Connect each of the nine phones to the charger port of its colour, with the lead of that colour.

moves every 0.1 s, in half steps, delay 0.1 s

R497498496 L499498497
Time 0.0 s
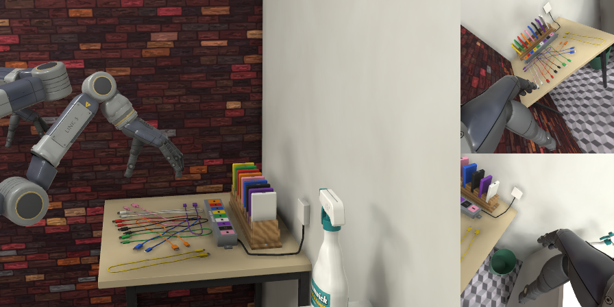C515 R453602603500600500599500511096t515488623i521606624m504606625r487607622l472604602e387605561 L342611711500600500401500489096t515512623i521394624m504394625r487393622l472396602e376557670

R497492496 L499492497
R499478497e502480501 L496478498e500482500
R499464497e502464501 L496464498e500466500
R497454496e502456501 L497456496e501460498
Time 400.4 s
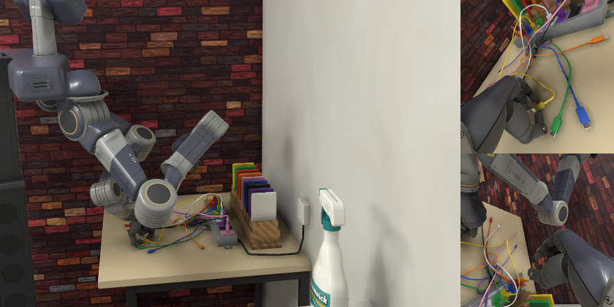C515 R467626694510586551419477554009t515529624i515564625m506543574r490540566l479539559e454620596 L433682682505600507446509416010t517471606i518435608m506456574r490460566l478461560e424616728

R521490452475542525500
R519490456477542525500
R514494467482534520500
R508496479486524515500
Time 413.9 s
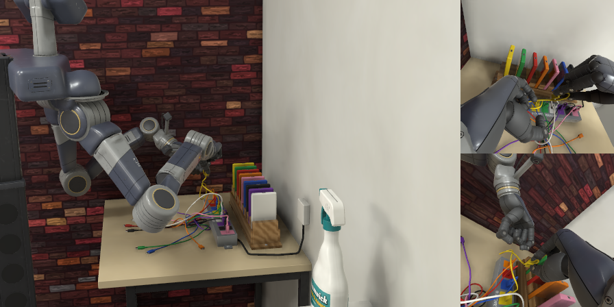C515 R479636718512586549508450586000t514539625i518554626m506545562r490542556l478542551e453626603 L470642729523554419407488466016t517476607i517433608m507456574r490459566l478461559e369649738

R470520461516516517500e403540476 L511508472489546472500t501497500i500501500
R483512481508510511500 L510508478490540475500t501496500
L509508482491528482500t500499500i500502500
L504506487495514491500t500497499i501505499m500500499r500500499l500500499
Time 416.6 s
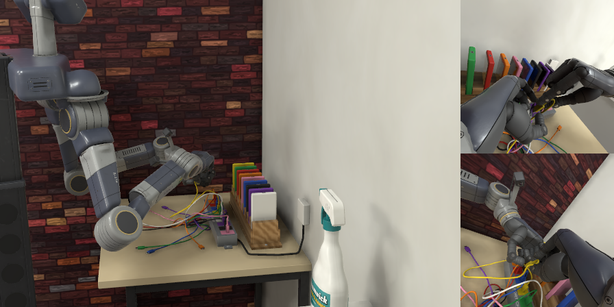C515 R473640711509582557521443579000t514539625i518554626m506545562r490542556l478542551e431636596 L473646712507544411401510497012t517472606i518434608m507456575r490459566l478461560e371649739

Lt500495500i500505500
hold
hold
Li500505500
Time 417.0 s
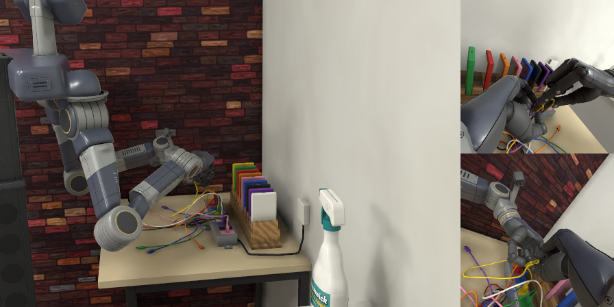C515 R473640711509582557521443579000t514539625i518554626m506545562r490542556l478542551e431636596 L473645712507544411401510497008t517469606i518437608m507456575r490459566l478461560e371649739

Lt500499500i500505500
Lt500499500
Lt500497500i500501500
Lt500498500
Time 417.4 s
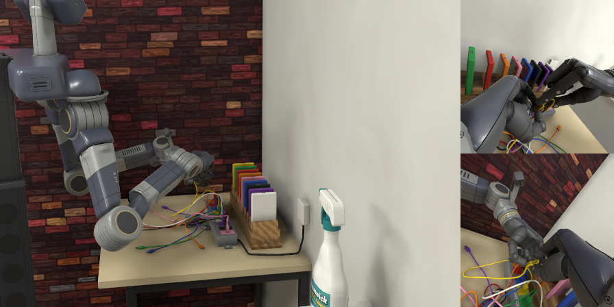C515 R473640711508582557521443579000t514539625i518554626m506545562r490542556l478542551e431636596 L473645712507544411401510497003t517467607i518442608m507456575r490459566l478461560e371649739

Lt501499498i501503498m500500499r500500499l501500499
Lt501496497i501507497m500500497r500500497l501500497
Lt501494496i502509495
Li501507496m500500497r500500497l501500497
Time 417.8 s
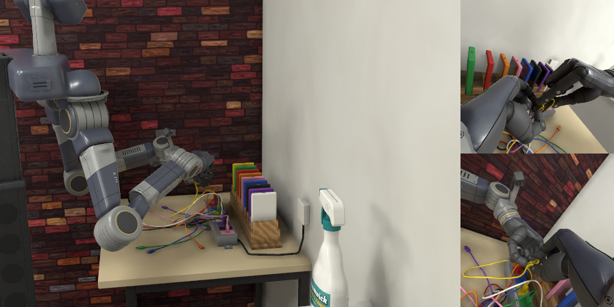C515 R473640711508582557521443579000t514539625i518554626m506545562r490542556l478542551e431636596 L473645712507544411401510497002t518466606i519442608m507456574r490459565l479461559e371649739

Lt500493497i501508496m500500497r500500497l501500497
Lm500500497
Lm500500497r500500497l500500498
Lm500500497r499500497l500500498
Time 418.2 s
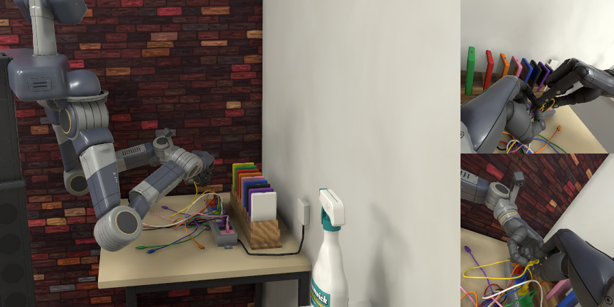C515 R473640711508582557521443579000t514539625i518554626m506545562r490542556l478542551e431636596 L473645712507544411401510497001t518465605i518443608m507456570r491460562l480461555e371649739

hold
Lm500500497r500499497l500499498
hold
L497498501m500500497r500499498
hold
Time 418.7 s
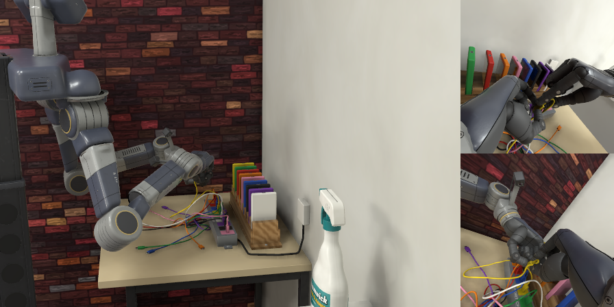C515 R473640711508582557521443579000t514539625i518554626m506545562r490542556l478542551e431636596 L473645712507544411401510497001t518465606i518443608m507456565r490459558l479460552e371649739

Lm500499498r499499499l500499499
L497500501
hold
Rr500501499 Lr500499499l500499499
Rt502510497i501488496m500499502r500500501l500500501
Rt501501498i499498498m500498507r500500504l501498503
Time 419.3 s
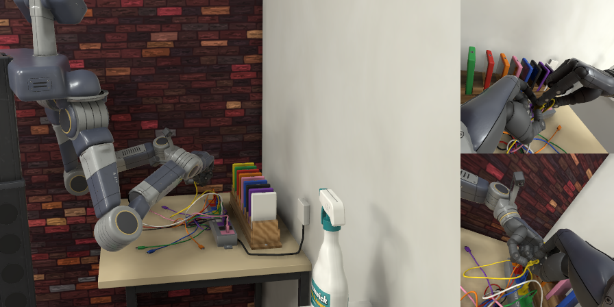C515 R473640711508582557521443579000t514539625i518554626m506545562r490542556l478542551e431636596 L473646712507544411401510497001t518465606i518443608m507455563r490458556l478459551e371649739

Rt501493500i498507499m500499507r500498508l501498506
Rt501492500i498509499m500498508r500499505l500499504
Rt501493500i498510499m500500506l500499503
Rt500496500i499505500m500499503r500500502l500500502
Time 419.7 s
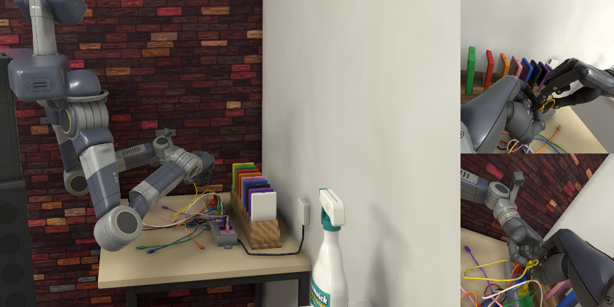C515 R473640711509582557521443579003t515533624i516559625m506543570r490541562l479540556e431636596 L473646712507544411401510497001t517465605i518443608m507455563r490457556l478458550e371649739

Rt500499500m500501502
Rr500500502l500500502
R496498503494496495500r500500502
R494498504485492489500
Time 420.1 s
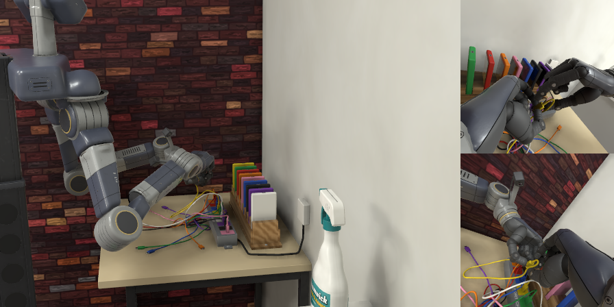C515 R473640711509582556521443580009t515530625i515564625m506543574r490541565l478539559e431636596 L473646712507544411401510497001t517465605i518443608m507455563r490457556l478458550e371649739

R493500505481490484500r500499501l501500501
R493500505482490482500
R494500504482490482500
R494500504481490484500
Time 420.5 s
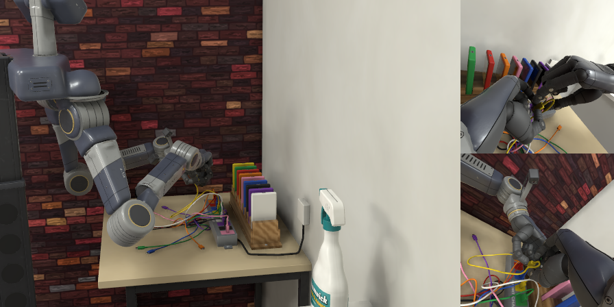C515 R473640712515588546508453588009t515530625i515564625m506544574r490540566l479539560e438633597 L473646712507544411401510497001t517465605i518443608m507455563r490457556l478458550e371649739

R494498504487494489500 Lt501494498i502508495r500499500
hold
hold
R496500500500500496500t500503500i500498500
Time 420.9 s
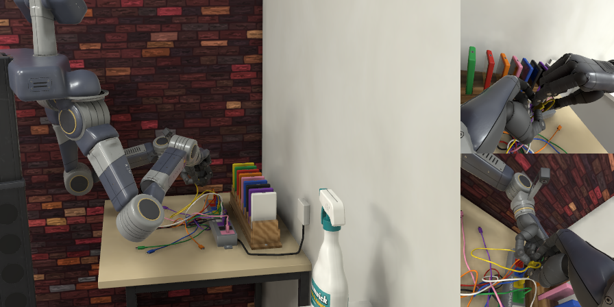C515 R472640712519590540503459591009t515530625i515564625m506544574r490540566l479539560e444630598 L473646712507544411401510497001t517465606i519443608m507455563r490457556l478458550e371649739

R496502500501502494500t500506500i500495500
R496500500
Rt500506500i501495500
Rt500505500i501495500
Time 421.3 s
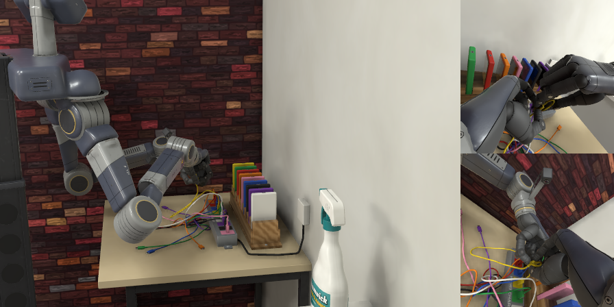C515 R472640712521589540502459591002t515535625i516560625m506544574r490540566l479539560e442631598 L473646712507544411401510497001t517465606i519443608m507455563r490457556l478458550e371649739

Rt500505500i501495500 Lt501493497i501508496
Rt500506500i500495500
Rt500504499i500496499 L498498499
Rt500510497i501490497m500500498r500500498l500500498
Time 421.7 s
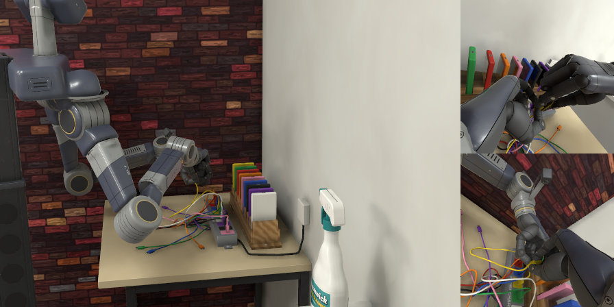C515 R472640712521589540502459591000t515538626i516556626m506544574r490540566l479539560e443631598 L473646712507544411401510497001t517465606i519443608m507455563r490457556l478458550e371649739

Rt501515495i502486495m500500497r500500497
Ri502485495m500500497l501500497
Rm500500497r500500497 L497498501t501498504i499502503m500500502r500501502l500501501
Rm500500497r500500497l501500497 Lt500514514i496485514m500501507r500504504l501502505
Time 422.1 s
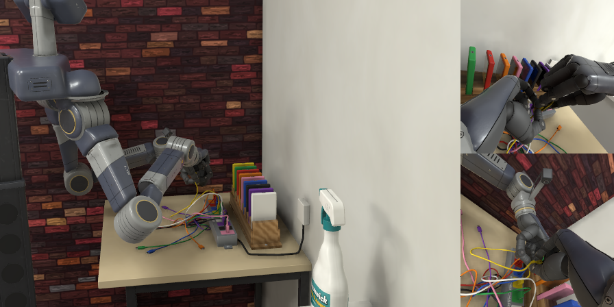C515 R472640712521589540502459591000t515539625i516555626m506544571r490540563l479539557e443631598 L473646712507544411401510497001t517465606i519443608m507455563r490457556l478458550e371649739

Rt501515495m500500497r500500497 L497496505t497528518i496472516m499500508r500502508l500501506
R496496498t502515495m500500497r500500497l500500498 L497496512t497529513i497468511r500501505l501502507
R495490496m500500497r500500497l500500498 L497494530t499520505i499479504m500500505r500500503
R496484494 L496490545501498498500t500509501m500501504r500500502
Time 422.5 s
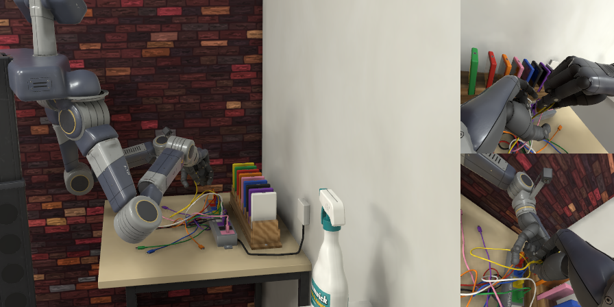C515 R472640712521589540502459591000t514539625i516555626m506544568r490540560l479539554e443631598 L473645714507544411401510497043t515492624i515414625m506455571r490459563l479461557e371649739

R503484499495498497500m500500497r500501498l500501498 L491488542507494495500r500500502l500500502
R511488510492496494500 L487492532515488487500r500500502l500500501
R526488530486494491500 L480498533524480478500r500500502
R538484551483490490500m500501498r499501499l500501499 L476500542533474472500
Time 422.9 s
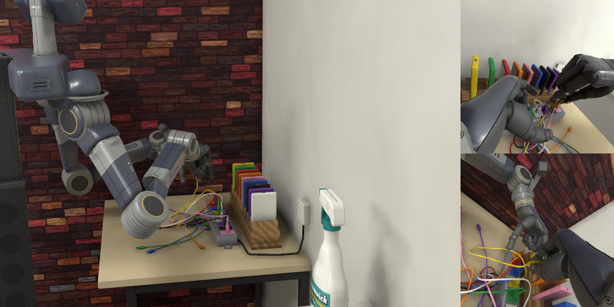C515 R474637713523590536499463593000t514539625i516555626m506544565r491540558l479540552e447628599 L471643723516550415402517491051t515498624i515409625m506456574r490460565l479461560e370649739

R541480566480490491500 L479502550541472471500
R543480572480492491500 L485506555546474473500
R542478574479494492500r500501499l500501499e575426589 L492506558550476484500
R540478574478496494500e562426594 L501508563553476492500
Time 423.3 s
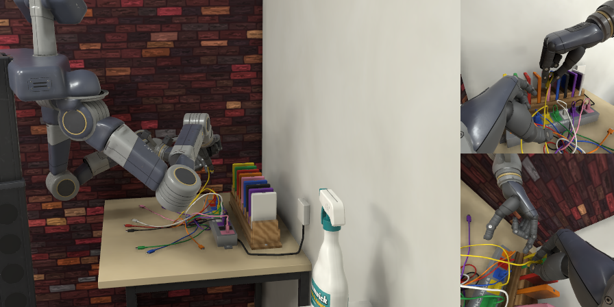C515 R484633727527593524491478597000t514539625i516555626m506545563r490541557l478541552e466616614 L469645735543568440410541482051t515498624i515409625m506456574r490460566l479461560e360650730

R538478574479498497500e546430598 L510508567552476503500
R539478572479500497500 L519508571551476513500
R541478571482502496500 L532508577547476522500
R542482569487502494500 L544510585542478529500
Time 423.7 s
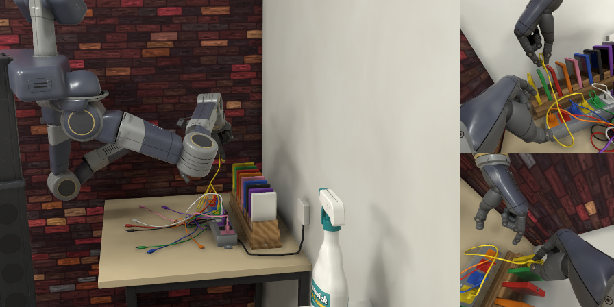C515 R493629743529595508489494599000t514539625i516555626m506545563r490542556l478542551e477601635 L472648752546586478411543483051t515498624i515409625m506456574r490460566l479461560e361651730

R548490563492502494500 L556510591533480538500
R553498552494502495500 L564508593524480543500
R550508535 L554504572513482537500
R541514517 L535502543504488529500
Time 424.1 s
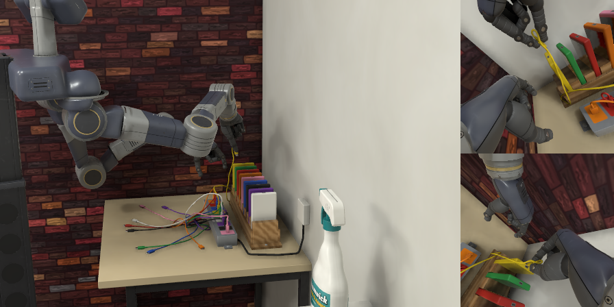C515 R504627756532595501490502600000t514539625i516555626m506545563r490542556l478542551e476592653 L484651773521598503405521477051t515498624i515409625m506456574r490460566l479461560e380646747

R522518504e496498513 L516498517501494516500e535474530
R505516498 L504496502
R497510496
hold
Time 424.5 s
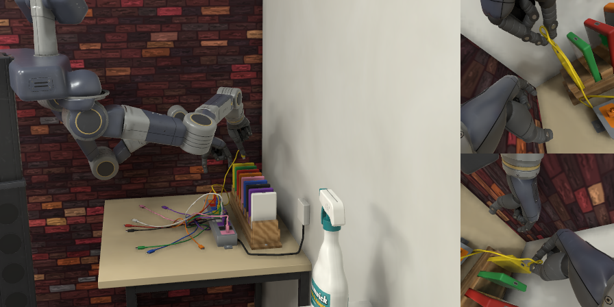C515 R508631757532595502490502600000t514539625i516555626m506545563r490542556l478542551e475592657 L487651777511599505404512473051t515498624i515409625m506456574r490460566l479461560e389640754

hold
hold
hold
hold
L497498496
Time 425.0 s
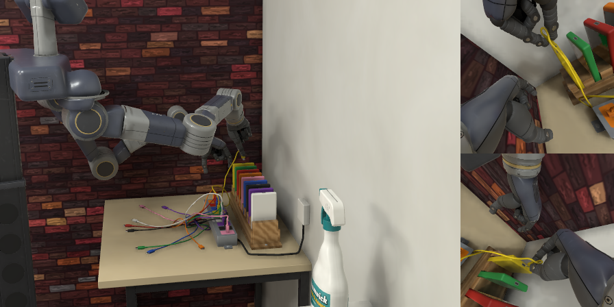C515 R508632757532595502491501600000t514539625i516555626m506545563r490542556l478542551e475592657 L487651777511599505404512473051t515498624i515409625m506456574r490460566l479461560e389640754

R497496496
hold
R499498497
L499498497
hold
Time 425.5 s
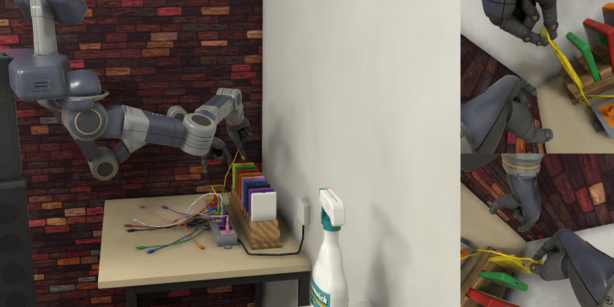C515 R508631757532595502491501600000t514539625i516555626m506545563r490542556l478542551e475592657 L487651776511599505404512473051t515498624i515409625m506456574r490460566l479461560e389640754

R497502496506502501500
R498506495513506502500
R499510493517508501500
R496510494519506502500
